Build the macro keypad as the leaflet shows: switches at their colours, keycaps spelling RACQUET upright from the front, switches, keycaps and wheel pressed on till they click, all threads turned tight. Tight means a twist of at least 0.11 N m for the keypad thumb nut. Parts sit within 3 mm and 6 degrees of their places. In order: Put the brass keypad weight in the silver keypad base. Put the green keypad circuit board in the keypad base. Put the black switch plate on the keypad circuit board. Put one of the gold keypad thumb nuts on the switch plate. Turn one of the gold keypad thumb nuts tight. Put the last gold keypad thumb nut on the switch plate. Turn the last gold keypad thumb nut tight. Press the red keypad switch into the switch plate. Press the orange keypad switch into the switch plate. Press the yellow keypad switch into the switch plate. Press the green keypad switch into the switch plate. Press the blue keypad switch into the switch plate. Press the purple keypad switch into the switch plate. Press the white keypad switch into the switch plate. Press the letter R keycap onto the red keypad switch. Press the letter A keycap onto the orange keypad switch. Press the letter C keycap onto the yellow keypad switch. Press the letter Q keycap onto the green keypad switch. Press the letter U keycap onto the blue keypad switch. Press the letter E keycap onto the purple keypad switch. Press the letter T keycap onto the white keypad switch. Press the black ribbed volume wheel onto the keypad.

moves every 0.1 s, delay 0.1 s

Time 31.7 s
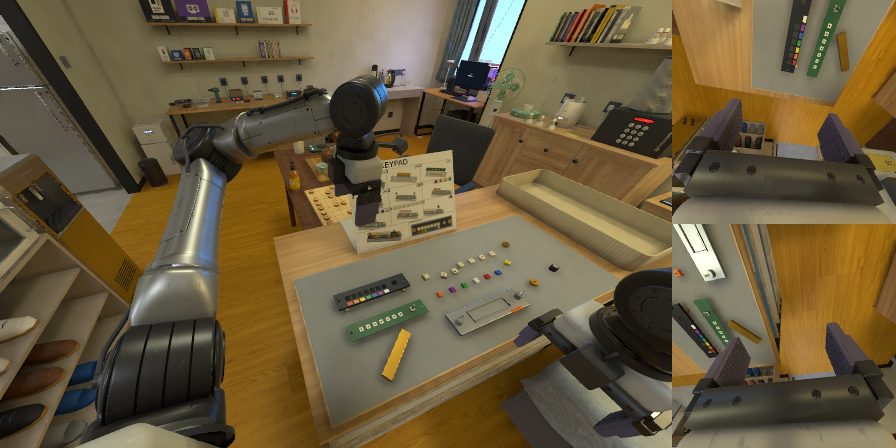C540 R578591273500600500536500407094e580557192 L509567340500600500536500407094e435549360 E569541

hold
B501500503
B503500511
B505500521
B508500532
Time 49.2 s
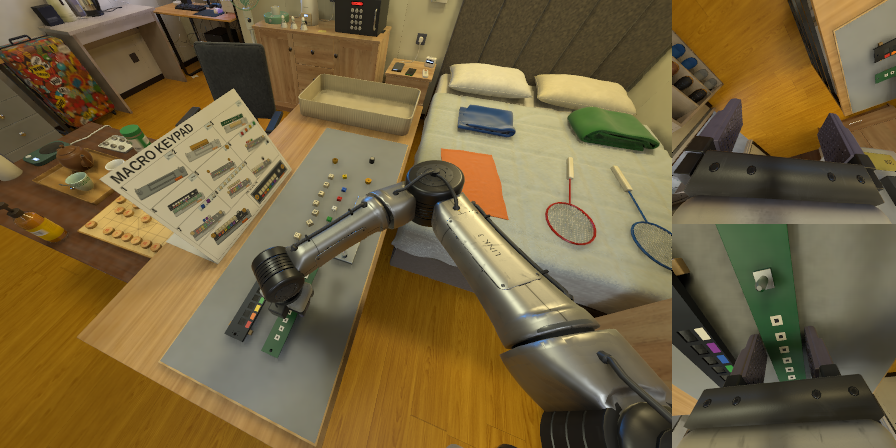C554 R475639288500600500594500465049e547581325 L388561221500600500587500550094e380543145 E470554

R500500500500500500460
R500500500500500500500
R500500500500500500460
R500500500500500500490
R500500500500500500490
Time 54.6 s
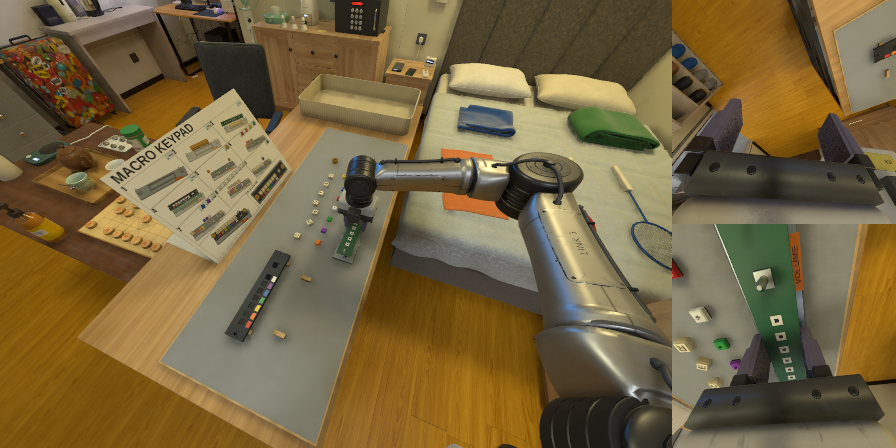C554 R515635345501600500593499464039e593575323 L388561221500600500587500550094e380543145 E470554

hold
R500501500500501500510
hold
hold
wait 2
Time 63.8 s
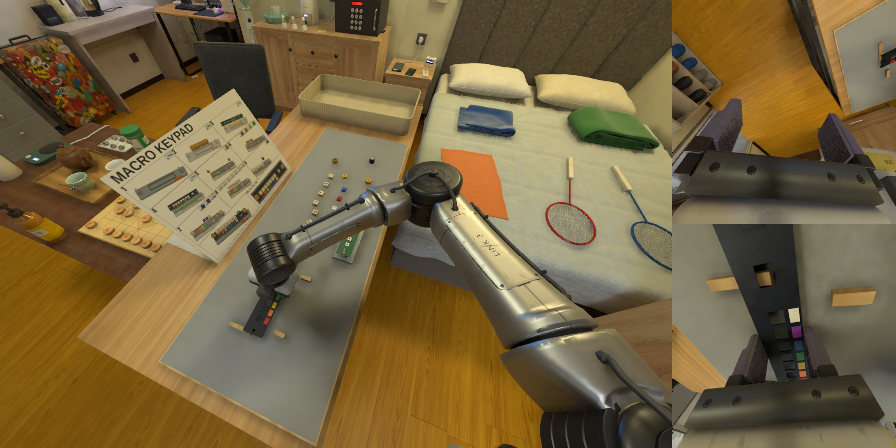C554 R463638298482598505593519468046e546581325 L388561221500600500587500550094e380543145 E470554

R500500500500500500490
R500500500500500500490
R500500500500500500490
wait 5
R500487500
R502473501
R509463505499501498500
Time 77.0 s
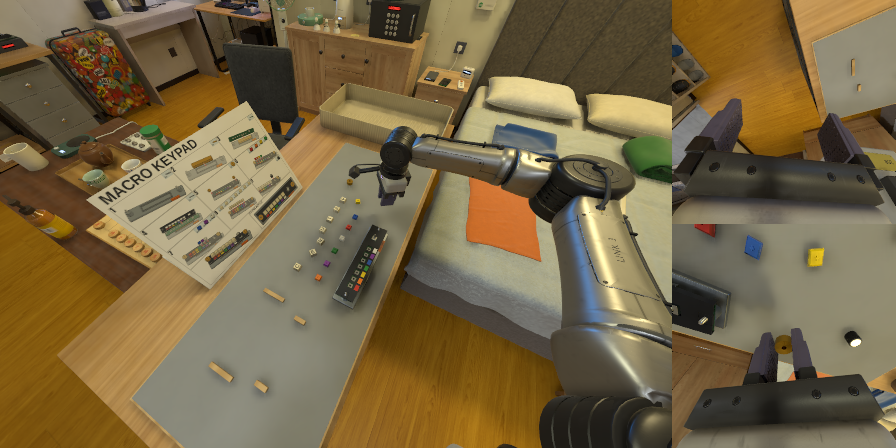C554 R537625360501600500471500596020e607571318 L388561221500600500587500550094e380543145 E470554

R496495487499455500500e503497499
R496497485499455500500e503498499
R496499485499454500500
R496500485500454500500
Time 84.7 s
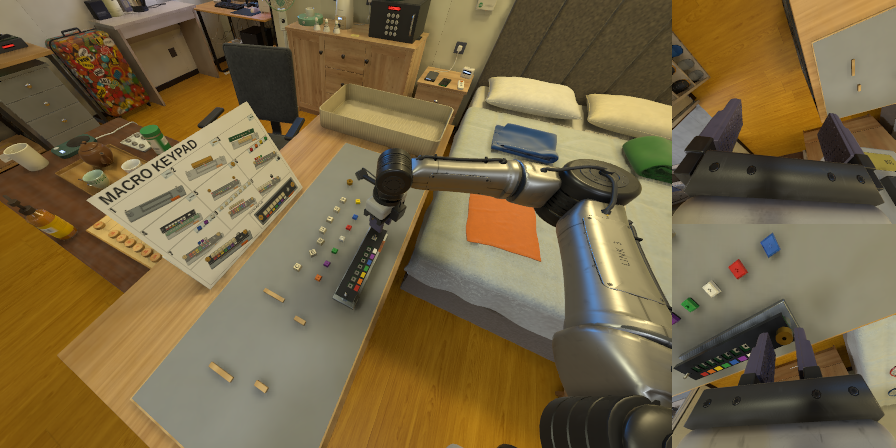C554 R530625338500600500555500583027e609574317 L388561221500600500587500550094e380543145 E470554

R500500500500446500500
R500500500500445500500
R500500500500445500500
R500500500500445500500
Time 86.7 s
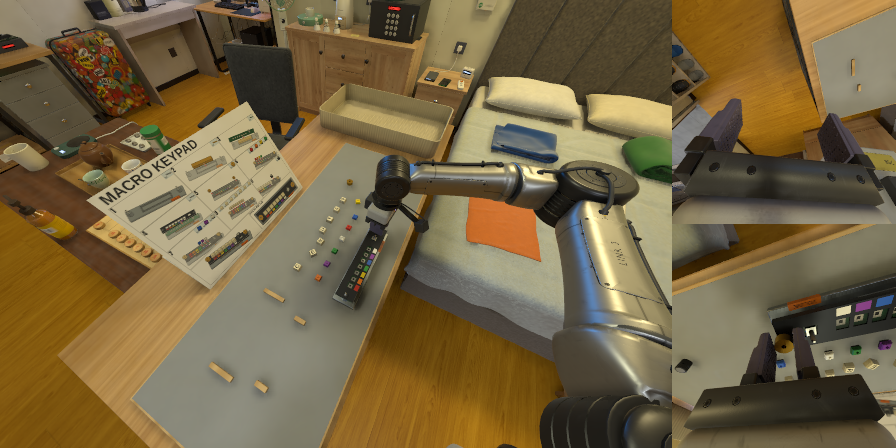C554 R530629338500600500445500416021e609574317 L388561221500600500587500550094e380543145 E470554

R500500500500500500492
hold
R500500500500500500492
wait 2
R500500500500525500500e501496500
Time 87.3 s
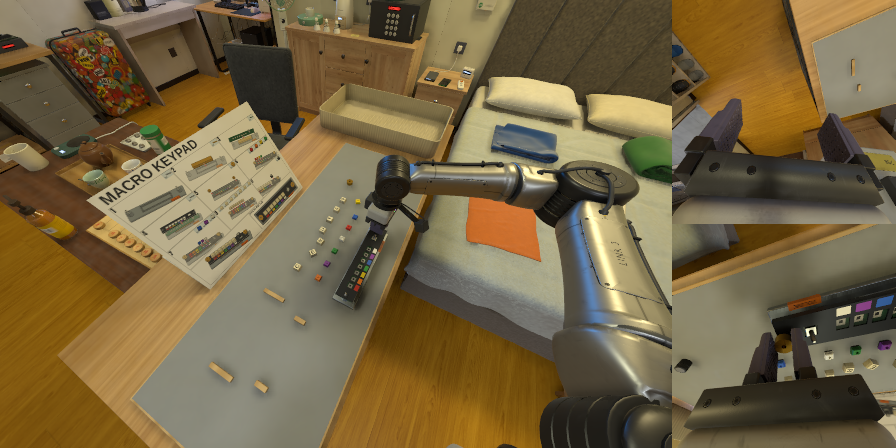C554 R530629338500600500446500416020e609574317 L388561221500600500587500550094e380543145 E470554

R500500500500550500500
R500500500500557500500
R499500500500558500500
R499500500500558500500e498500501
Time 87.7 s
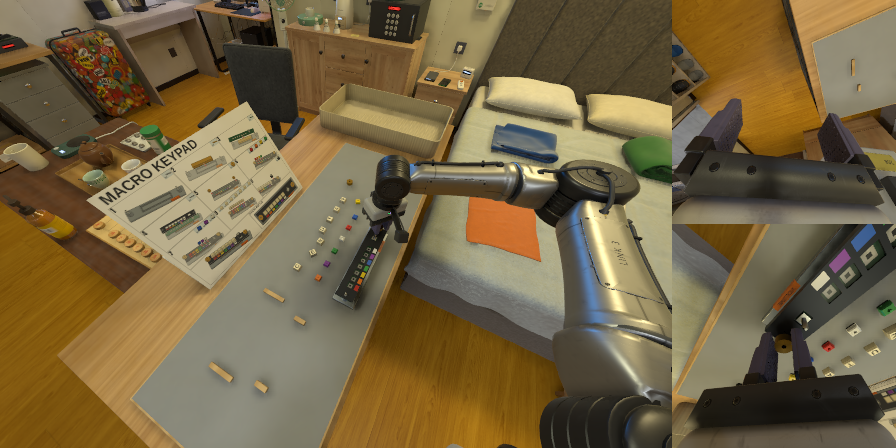C554 R530629338500600500402500482020e609574317 L388561221500600500587500550094e380543145 E470554

R499500500500558500500
R499500499500558500500
R499500499500559500500
R499500500500558500500e501498500
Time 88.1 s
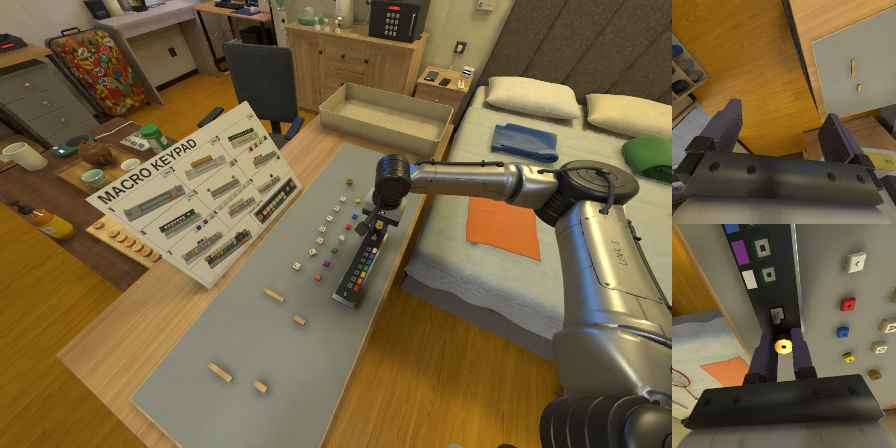C554 R530628338500600500424500565020e609574317 L388561221500600500587500550094e380543145 E470554

R499500500500558500500
R499500500500558500500
R499500500500558500500
R500500500500558501500e502500499
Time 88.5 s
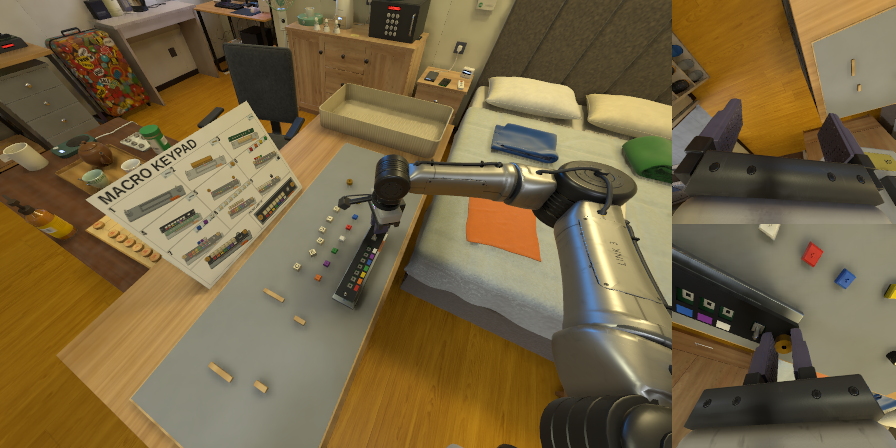C554 R530629338501600500502500600020e609575317 L388561221500600500587500550094e380543145 E470554

R500500500500558500500
R500500500500558500500
R499500500500559500500
R499500500500559500500e501498500
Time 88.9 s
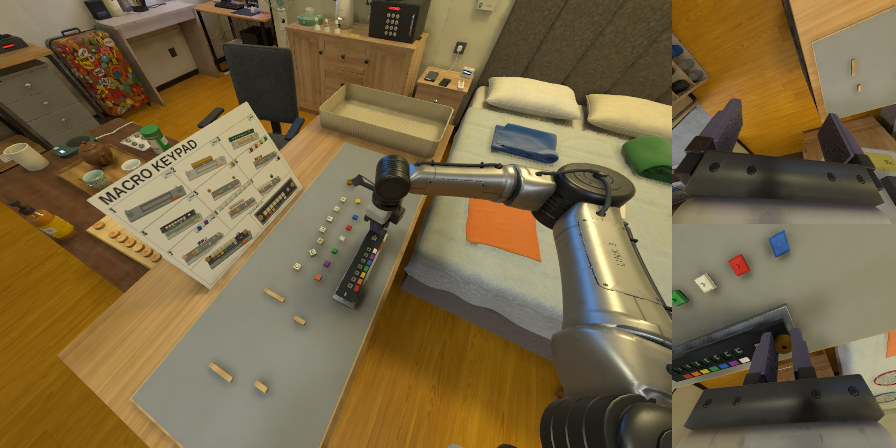C554 R530629338500600500579500561020e609576317 L388561221500600500587500550094e380543145 E470554

R499500500500558500500
R499500500500558500500
R499500500500558500500
R499500500500558500500
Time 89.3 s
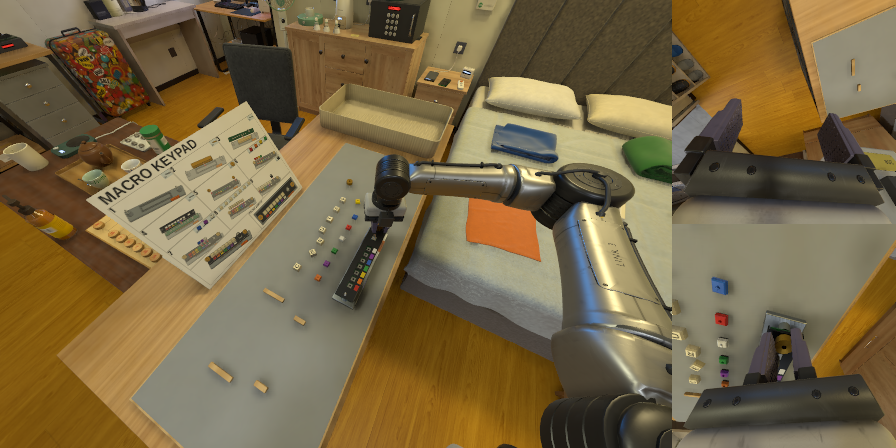C554 R530629338500600500597500478020e609576317 L388561221500600500587500550094e380543145 E470554

R499500500500559500500e500501500
R499500500500558501500
R499500500500554501500
R499500500500534500500e500500500
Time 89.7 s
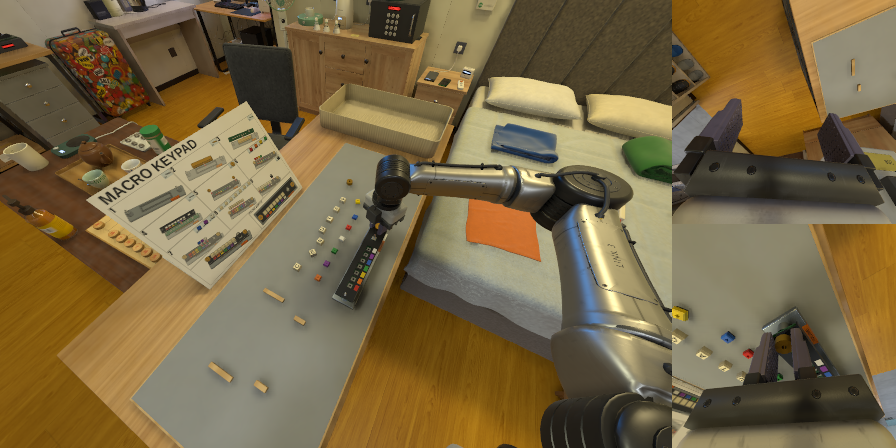C554 R530629338500600500546500411020e609577317 L388561221500600500587500550094e380543145 E470554

R499500500500512500500
hold
hold
R499500500500499500510
R499500500500499500507
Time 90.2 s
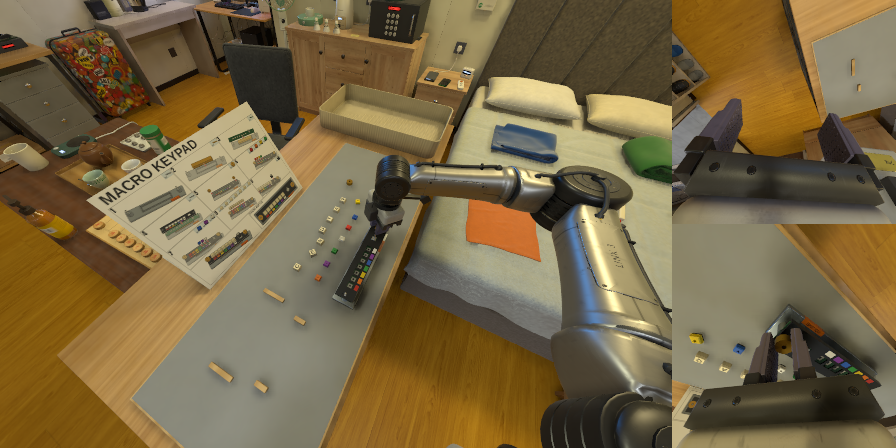C554 R531629338500600500536500407020e609577317 L388561221500600500587500550094e380543145 E470554

hold
hold
R500499500500499500500
R500493500500492500500
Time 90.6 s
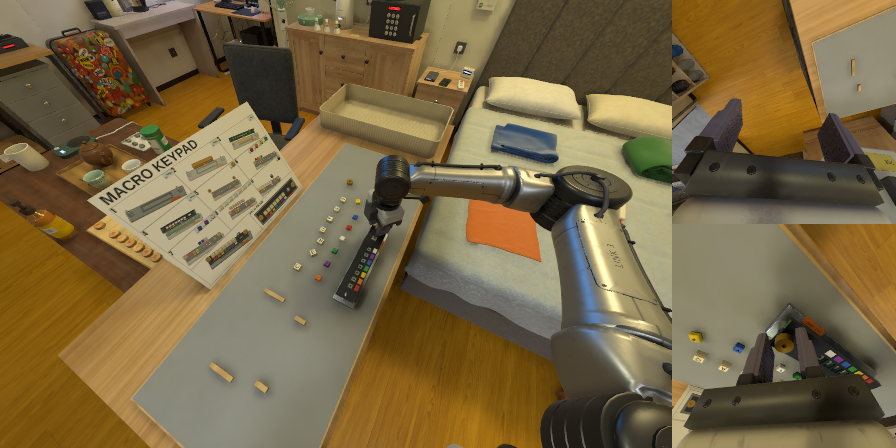C554 R530629338500600500537500407027e609577317 L388561221500600500587500550094e380543145 E470554

R500487500500482500500
R500490500500466500500
R501497500500452500500e501495500
R500500500500446500500
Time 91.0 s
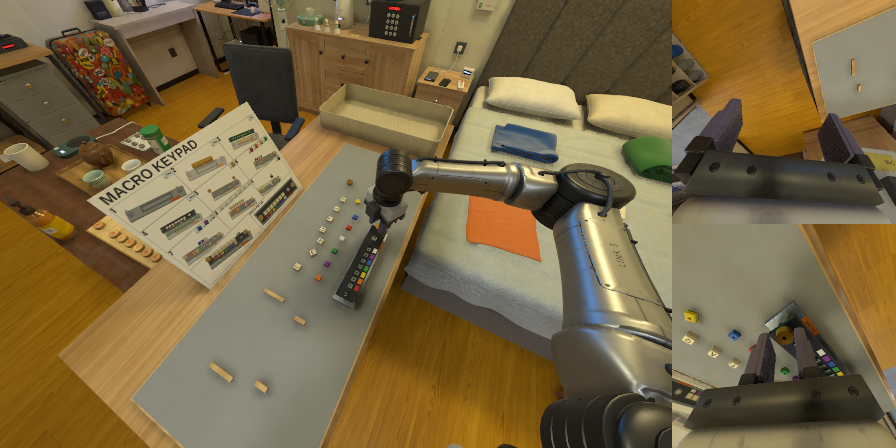C554 R530625338500600500569500428027e609575317 L388561221500600500587500550094e380543145 E470554

R500500500500445500500
R500500500500445500500
R500500500500445500500
R500500500500445500500e501496500
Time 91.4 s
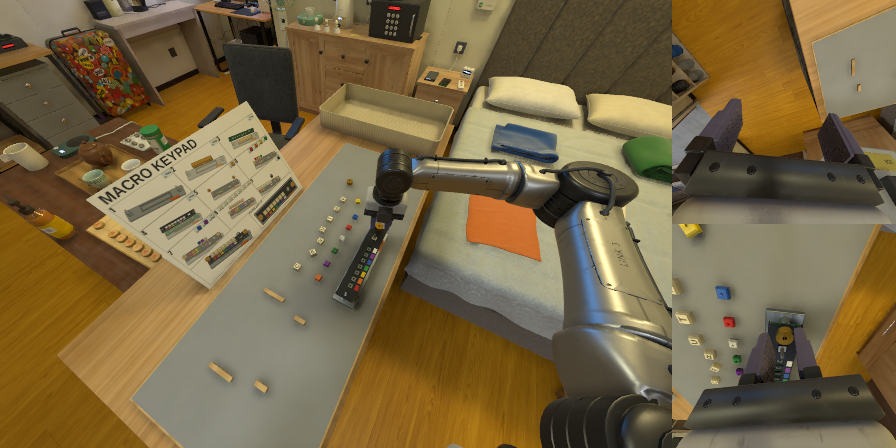C554 R530625338500600500600500504027e609575317 L388561221500600500587500550094e380543145 E470554

R500500500500446500500
R500500500500445500500
R500500500500445500500
R500500500500445500500
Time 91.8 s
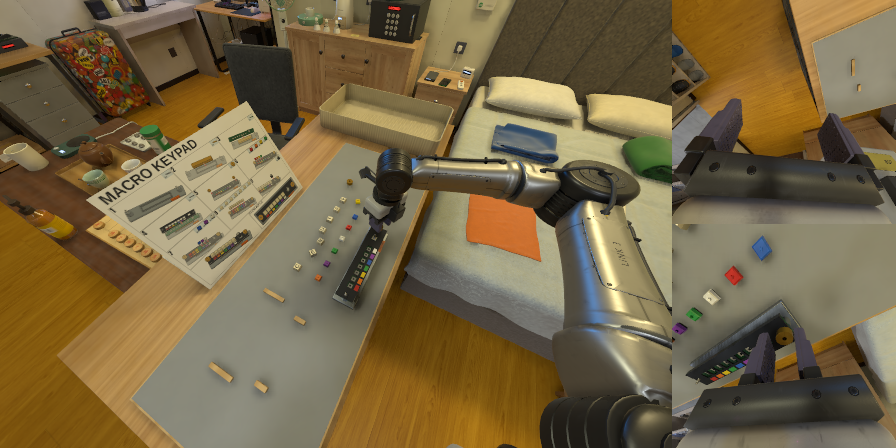C554 R530625338500600500564500577027e609574317 L388561221500600500587500550094e380543145 E470554

R500500500500445500500e501496500
R500500500500445500500
R500499500500445500500
R500500500500446500500
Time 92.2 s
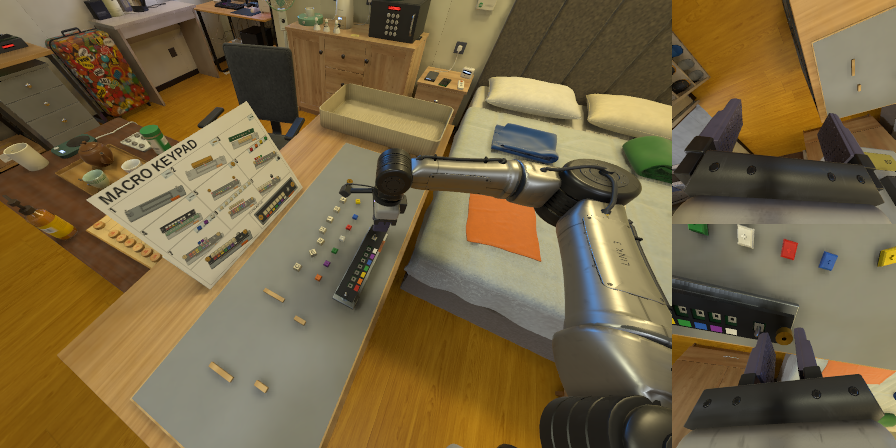C554 R530625338500600500486500599027e609574317 L388561221500600500587500550094e380543145 E470554

R500500500501445500500
R500500500501445500500e500498500
R500500500500445500500
R500500500500445500500
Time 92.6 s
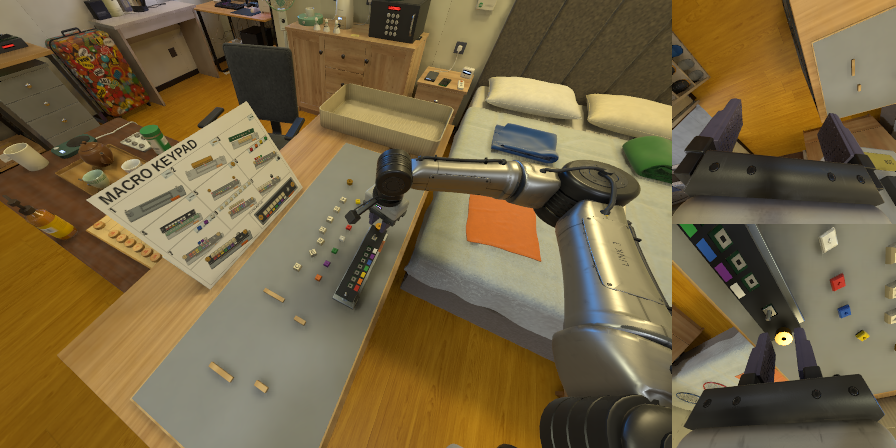C554 R530625338500600501417500556027e609574317 L388561221500600500587500550094e380543145 E470554

R500501500500445500500
R500500500500445500500e500498500
R500500500500445500500
R500500500500446500500
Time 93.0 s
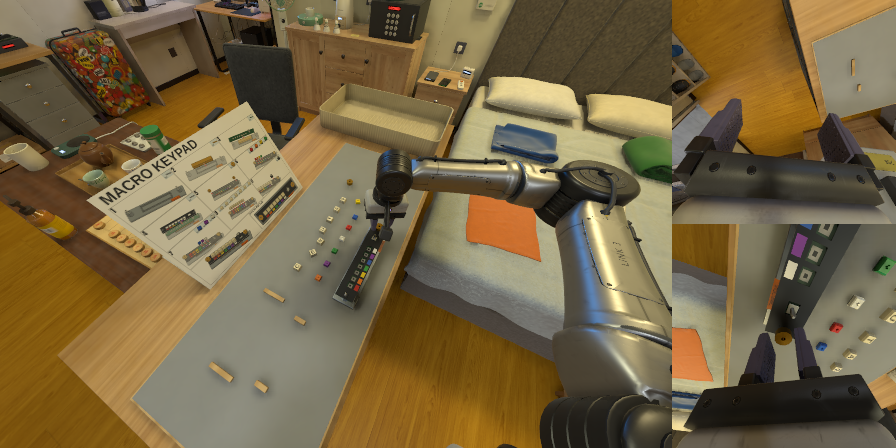C554 R530625338500600500403500475027e609574317 L388561221500600500587500550094e380543145 E470554

R500501500500448500500e501497500
R500506500500460500500
R500511500500474500500
R500509500500488500500
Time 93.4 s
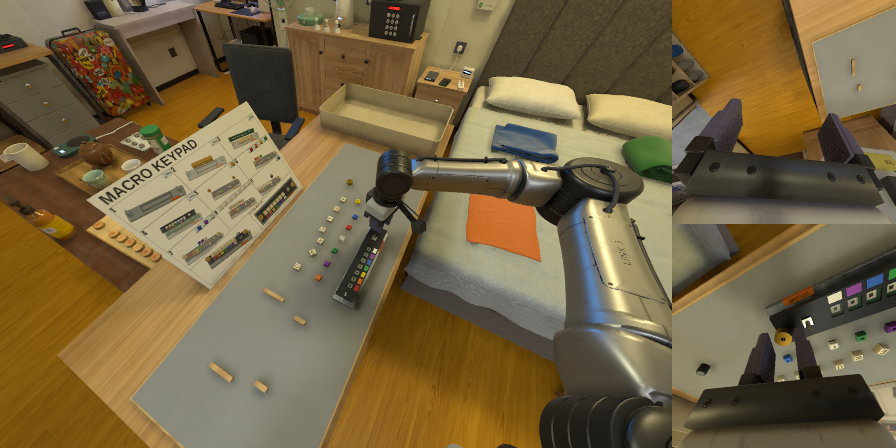C554 R530627338500600500440500420027e609574317 L388561221500600500587500550094e380543145 E470554

R500504500500497500492
hold
R500501500500500500500
hold
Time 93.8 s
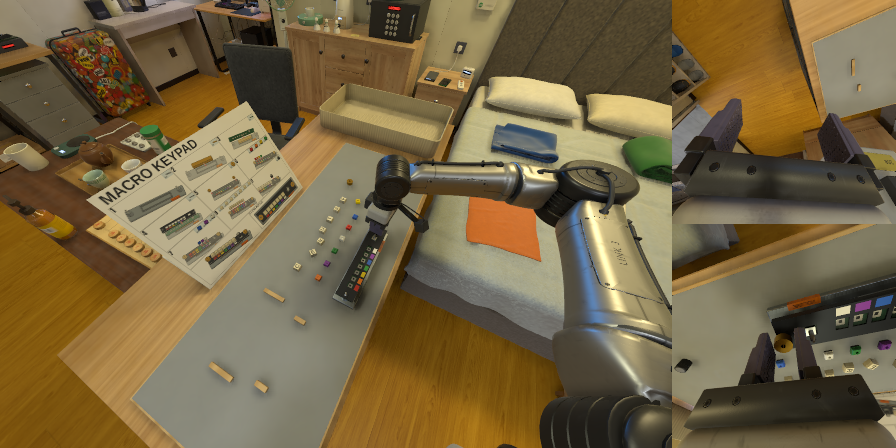C554 R530629338500600500445500416027e609574317 L388561221500600500587500550094e380543145 E470554

hold
R500500500500500500492
hold
R500500500500500500492
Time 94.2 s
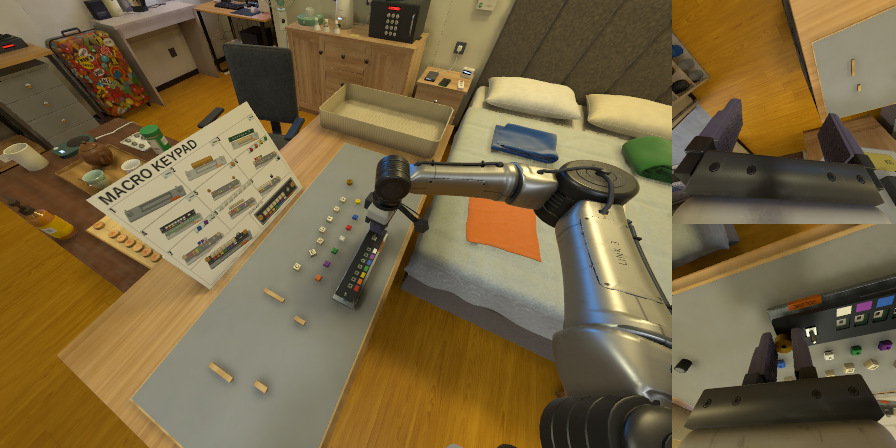C554 R530629338500600500446500416021e609574317 L388561221500600500587500550094e380543145 E470554

hold
hold
R500500500500525500500
R500500500500549500500
R500500500500557500500
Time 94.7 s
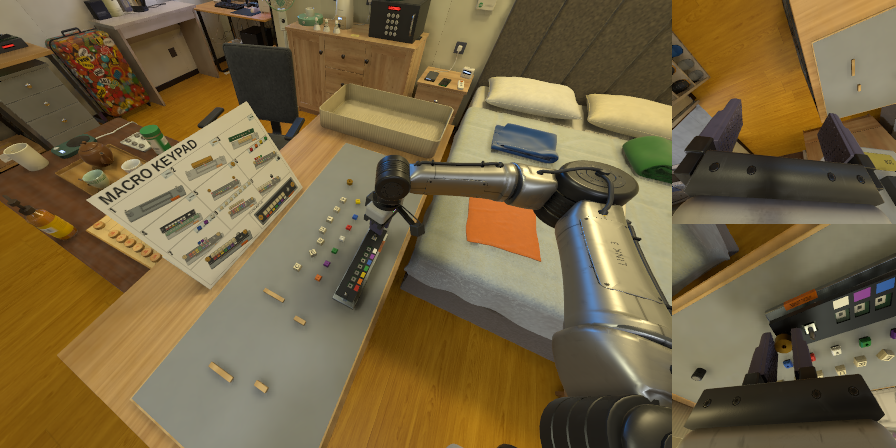C554 R530629338500600500419500441020e609575317 L388561221500600500587500550094e380543145 E470554

R500500500500558500500e500500500
R499500499500559500500
R499500499500559500500
R499500499500558500500e501499500
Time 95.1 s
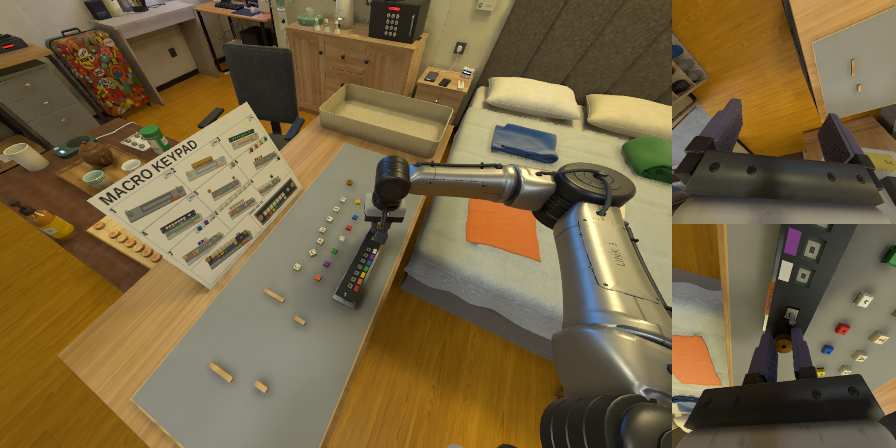C554 R530629338500600500403500526020e609576317 L388561221500600500587500550094e380543145 E470554

R499500499500558500500
R499500499500558500500
R499500500500558501500
R499500500500558501500e500499500
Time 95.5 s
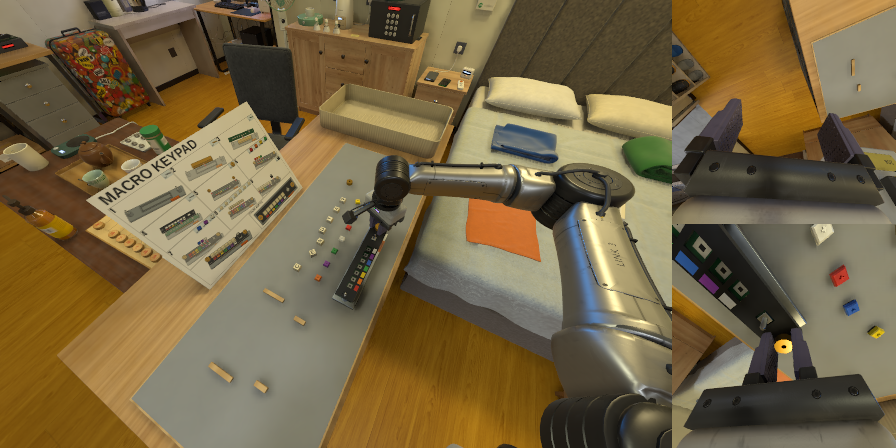C554 R531629338500600500459500591020e609576317 L388561221500600500587500550094e380543145 E470554

R499500500500559500500
R499500500500558500500
R498500500500558500500
R499500500500559500500
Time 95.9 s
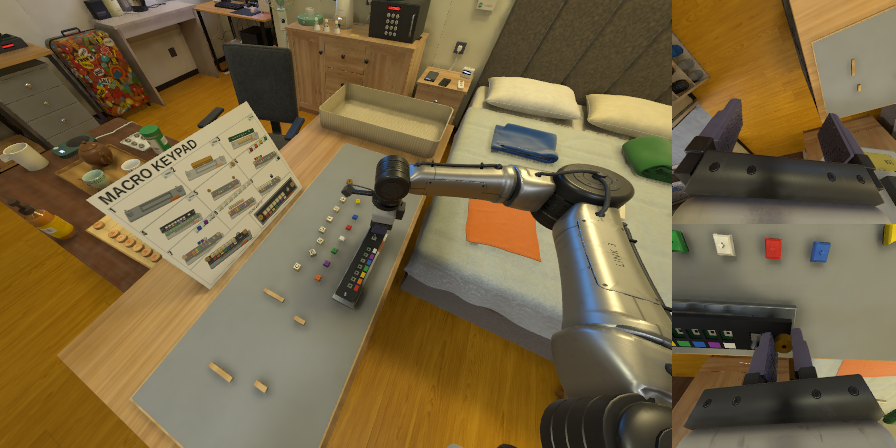C554 R531629338501600500545500589020e609576317 L388561221500600500587500550094e380543145 E470554

R499500500500558501500e500498500
R499500500500558501500
R499500501500559500500
R499500501500559500500
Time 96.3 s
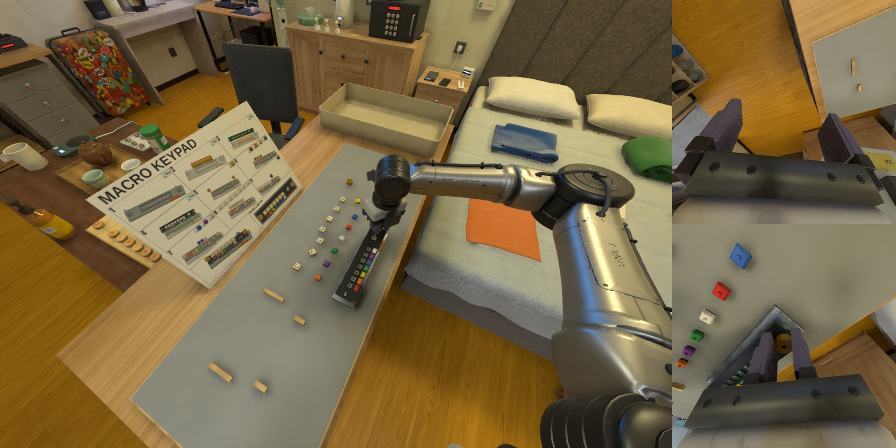C554 R530629338500600499598500521020e609576317 L388561221500600500587500550094e380543145 E470554

R499500501500558500500
R499500501500558500500e500500500
R499500501500558500500
R499500501500558500500
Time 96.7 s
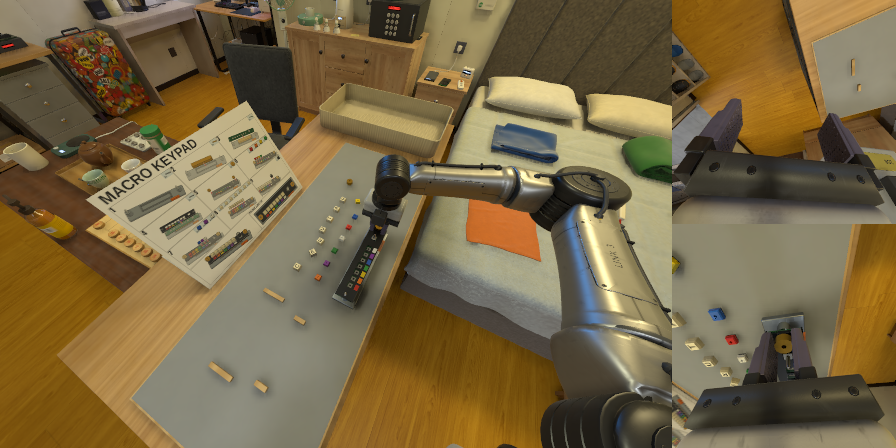C554 R530629338500600499578500438020e609577317 L388561221500600500587500550094e380543145 E470554

R500500500500555500500
R500500500500534500500
R500500500500512500500
hold
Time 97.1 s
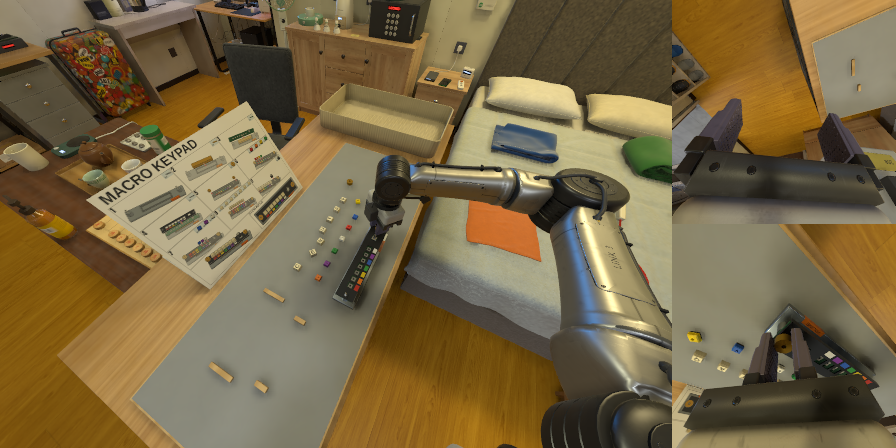C554 R530629338499600499536500407020e609578317 L388561221500600500587500550094e380543145 E470554

hold
R500500500500500500510
R500500500500500500507
hold
hold
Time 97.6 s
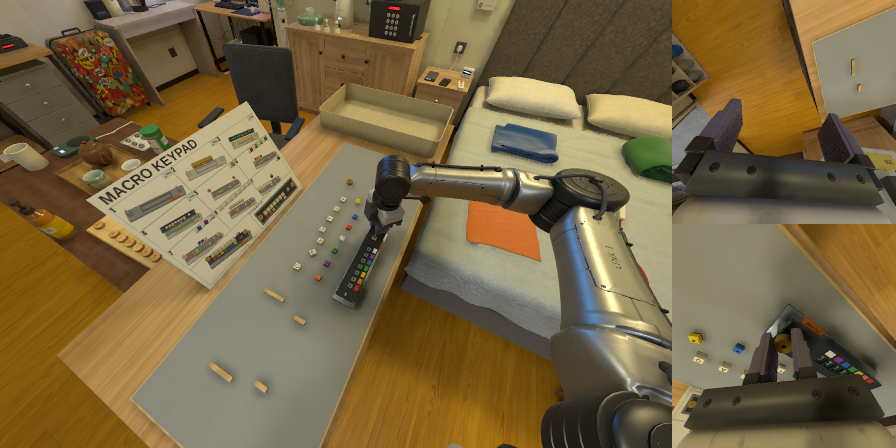C554 R530629338499600499536500407029e609578317 L388561221500600500587500550094e380543145 E470554

R500499500500498500500
R500493500500491500500
R500486500500482500500e499491501
R500489500500467500500e499491501
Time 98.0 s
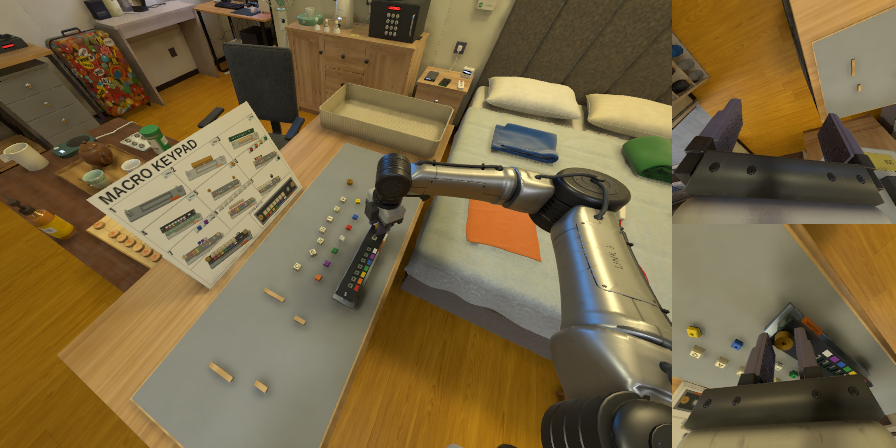C554 R530626338499600499549500413027e609577317 L388561221500600500587500550094e380543145 E470554

R500497501500453500500
R500501500500447500500
R500500500500446500500
R500500500500446500500
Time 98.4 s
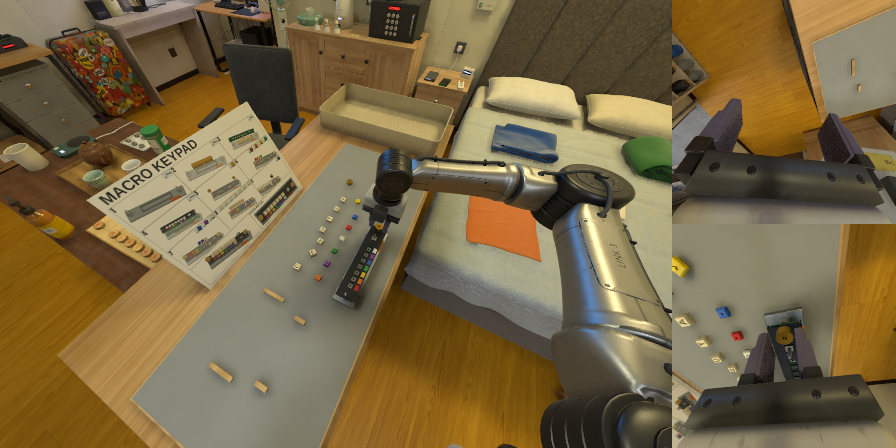C554 R530625338500600499596500471027e609576317 L388561221500600500587500550094e380543145 E470554

R500500500500446500500e501497500
R500500500500446500500
R500500500500447500500
R500500500500446500500
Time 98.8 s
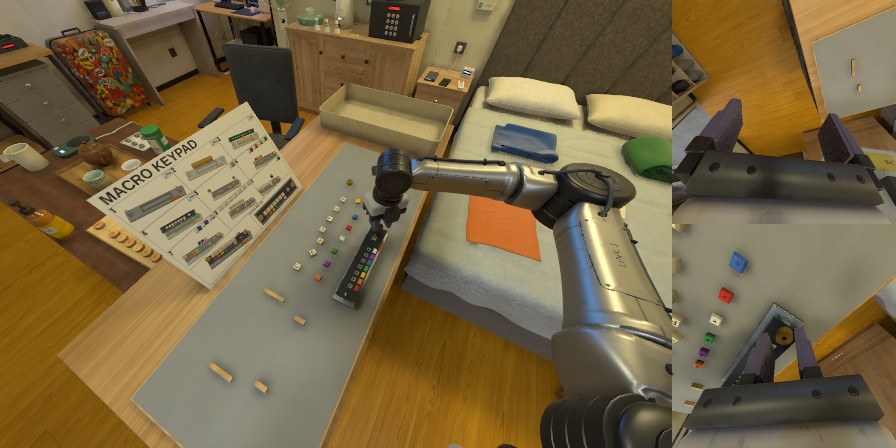C554 R530625338500600499587500550027e609576317 L388561221500600500587500550094e380543145 E470554

R500500500500446500500e501496500
R500500500500446500500
R500499500500446500500
R500500500500446500500
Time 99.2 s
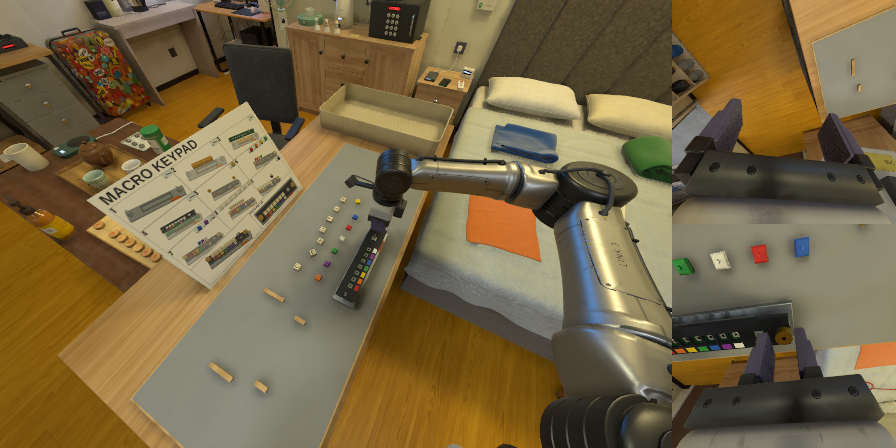C554 R530625338500600500522500598027e609575317 L388561221500600500587500550094e380543145 E470554

R500500500500446500500
R500500500500446500500e501496500
R500500500500446500500
R500500500500446500500
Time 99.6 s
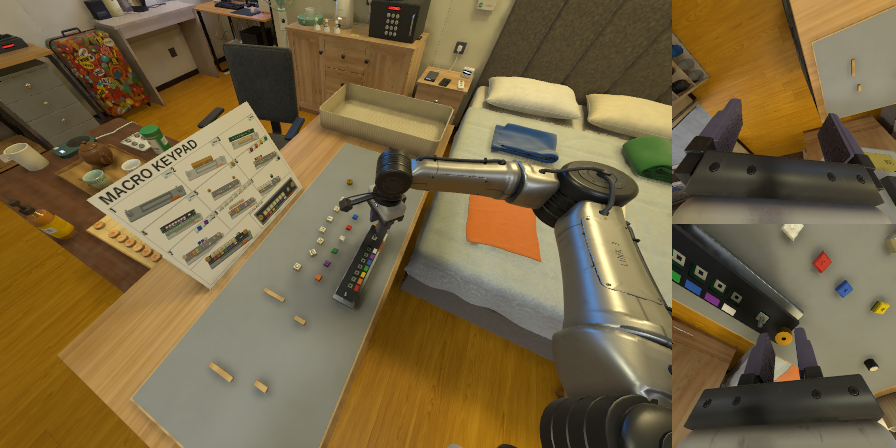C554 R530625338500600500444500583027e609574317 L388561221500600500587500550094e380543145 E470554

R500500500500446500500
R500500500500446500500
R500501500500449501500
R500507500500461501500e500498500
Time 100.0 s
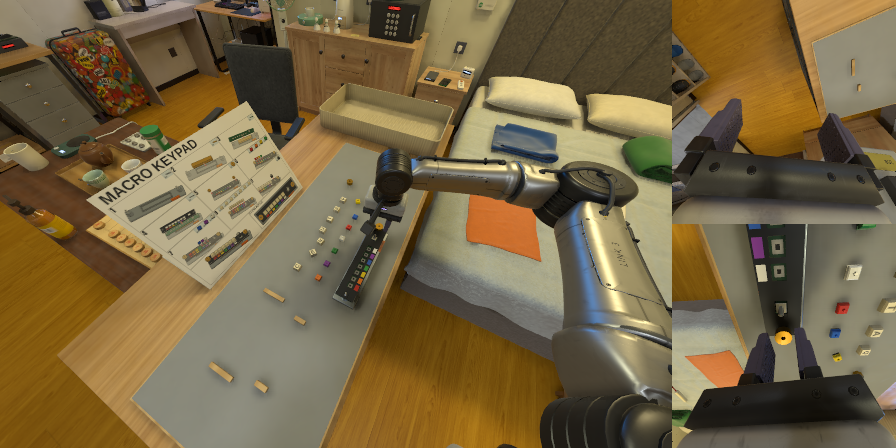C554 R530625338500600500401500516027e609575317 L388561221500600500587500550094e380543145 E470554

R500512500500475500500e500501500
R500509500500488500500e500502500
R500504500500496500492e500500500
Re500500500
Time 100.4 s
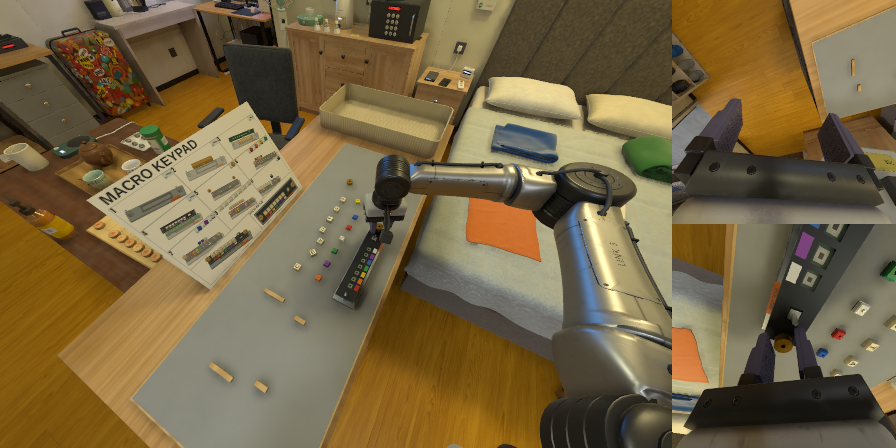C554 R530629338500600500400500492027e609575317 L388561221500600500587500550094e380543145 E470554

R500500500
hold
hold
hold
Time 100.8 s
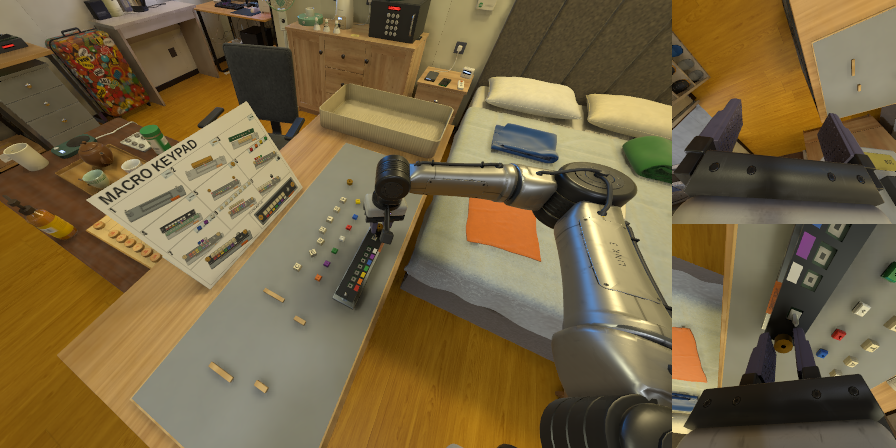C554 R530629338500600500400500492022e609575317 L388561221500600500587500550094e380543145 E470554

R499500500500500500492
hold
R499500500500500500492
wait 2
R499500500500525500500
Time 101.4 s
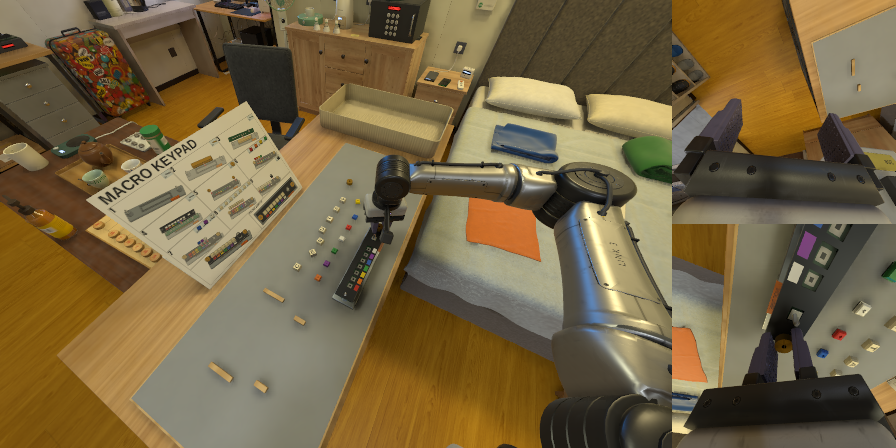C554 R530629338500600500400500492021e609575317 L388561221500600500587500550094e380543145 E470554

R499500500500549500500
R499500500500557500500
R499500500500559500500
R499500500500559500500e500500500
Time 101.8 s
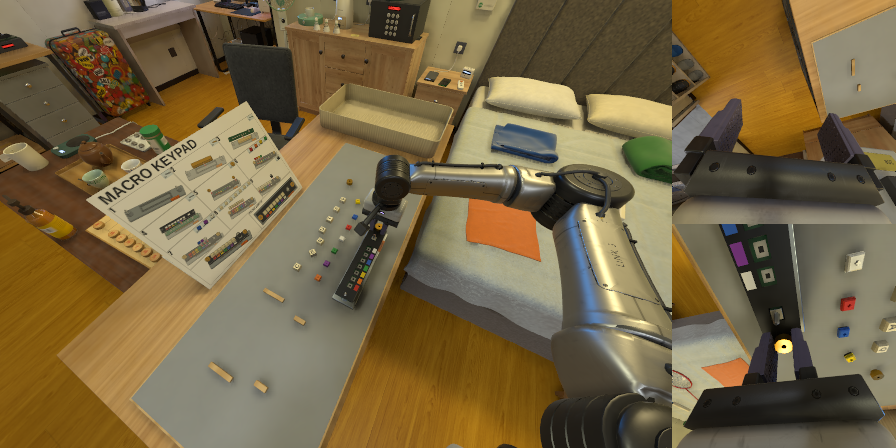C554 R530629338500600500425500566021e609576317 L388561221500600500587500550094e380543145 E470554

R499500500500559500500
R499500500500558500500
R499500500500558500500e500501500
R499500500500558500500
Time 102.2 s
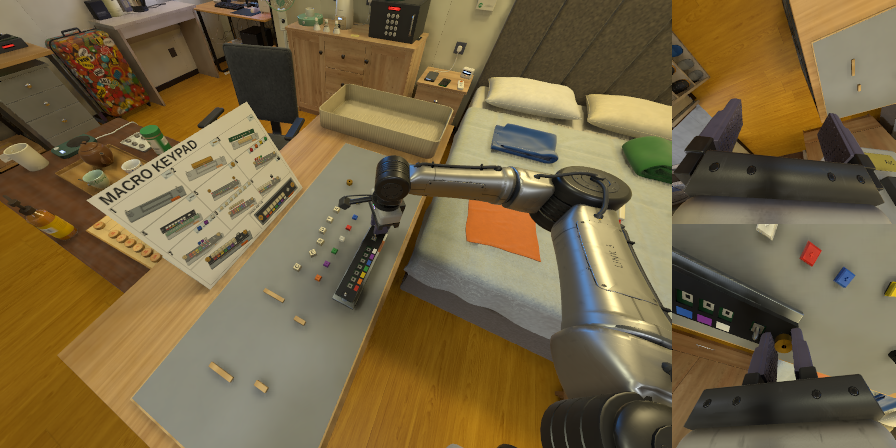C554 R530629338500600500504500600021e609577317 L388561221500600500587500550094e380543145 E470554

R499500500500558500500
R499500500500558500500e501499500
R499500500500558500500
R499500500500558500500
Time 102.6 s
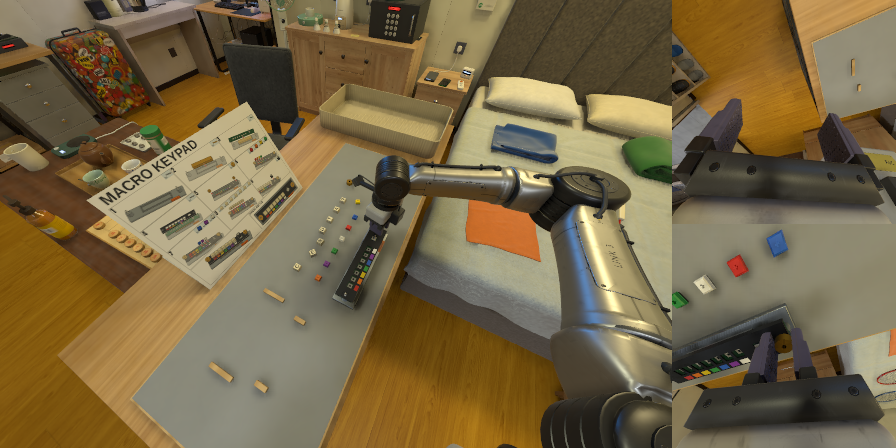C554 R530629338500600500580500560021e609577317 L388561221500600500587500550094e380543145 E470554

R499500500500558500500
R499500500500558501500e500499500
R499501500500558501500
R499501499500558500500
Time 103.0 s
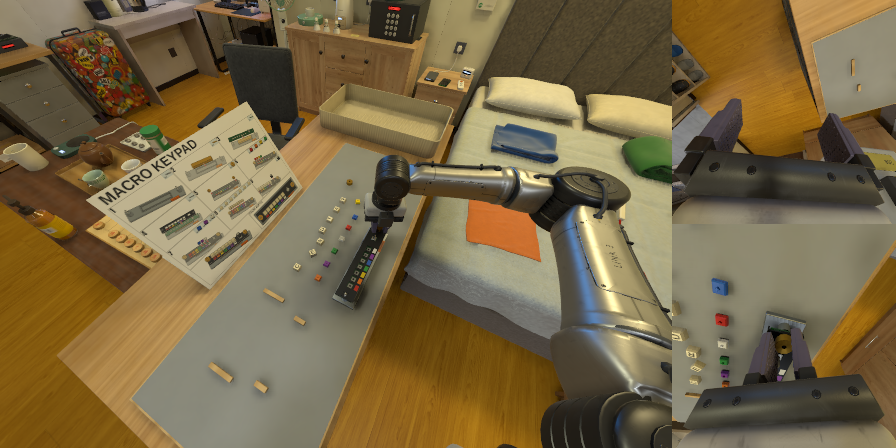C554 R530629338500600500597500477020e609577317 L388561221500600500587500550094e380543145 E470554

R499501499500558500500
R499501500500559501500
R499501500500555501500e502500499
R500500501500535500500
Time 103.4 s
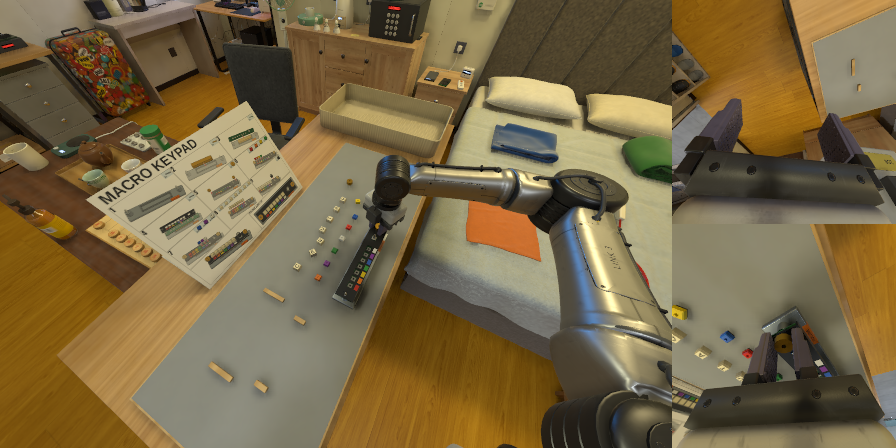C554 R530629338499600500547500412021e609579317 L388561221500600500587500550094e380543145 E470554

R500500501
R500500500500502500500
hold
hold
R500500500500510500500
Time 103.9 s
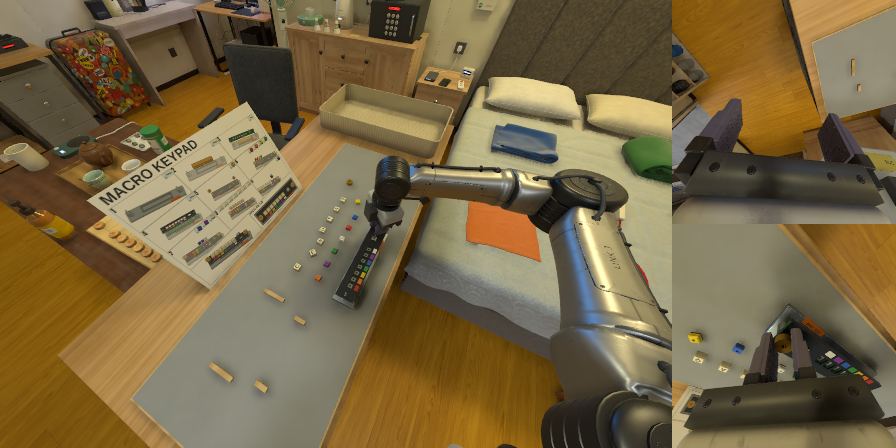C554 R530629338500600500537500407020e609579317 L388561221500600500587500550094e380543145 E470554

R500500500500518500500
R500500500500514500500
hold
hold
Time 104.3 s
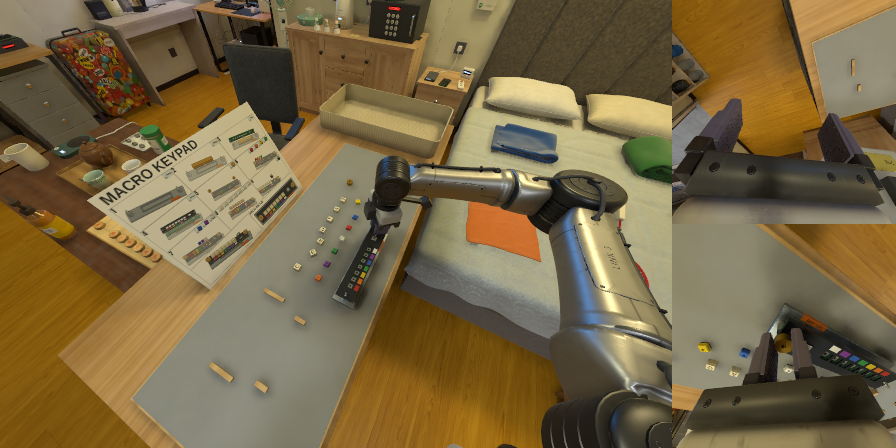C554 R530629338500600500520500402020e609579317 L388561221500600500587500550094e380543145 E470554

R500500500500501500510
R500500500500500500507
hold
hold
R500500500500501500500
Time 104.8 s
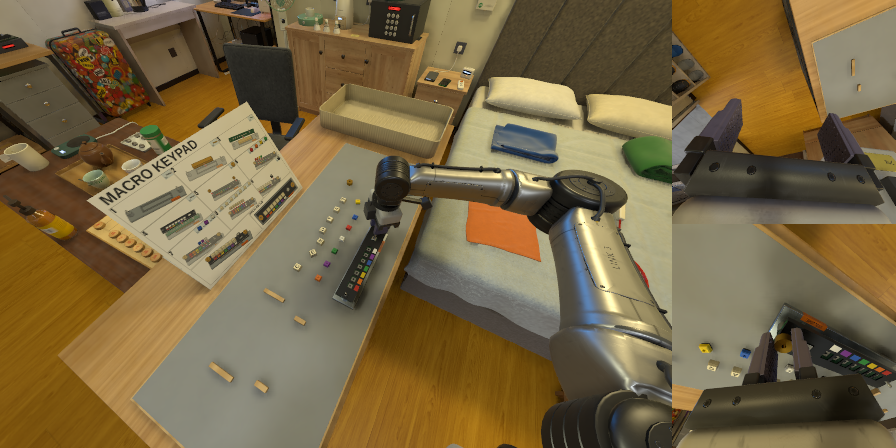C554 R530629338500600500520500402029e609579317 L388561221500600500587500550094e380543145 E470554

hold
hold
hold
R500490501500499500504
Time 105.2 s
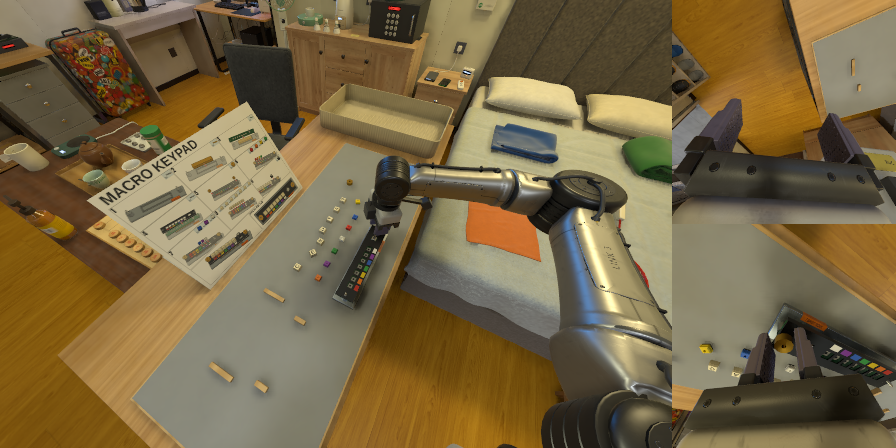C554 R530629338500600500520500402027e609579317 L388561221500600500587500550094e380543145 E470554

R499481503500497500500
R497480509500488500500
R495486516500478500500
R492493525500468500500
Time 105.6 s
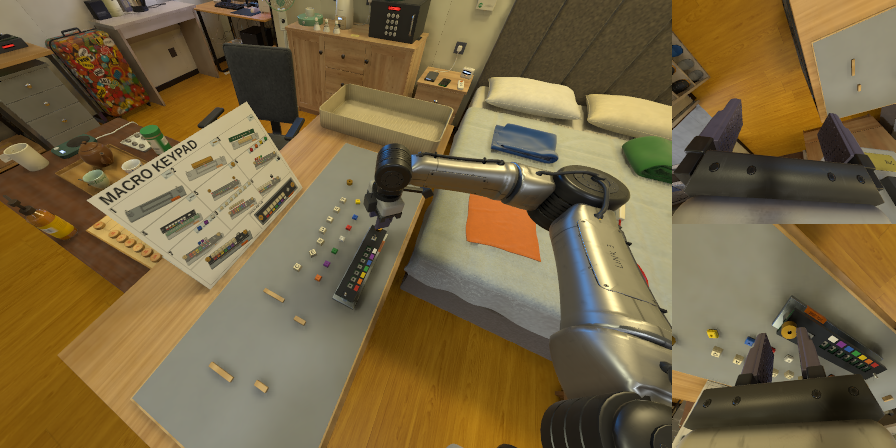C554 R529622342500600500537500407031e607577318 L388561221500600500587500550094e380543145 E470554

R489499533500460500500e481496509
R487502538500456500500
R487502540500454500500
R488502539501453500500
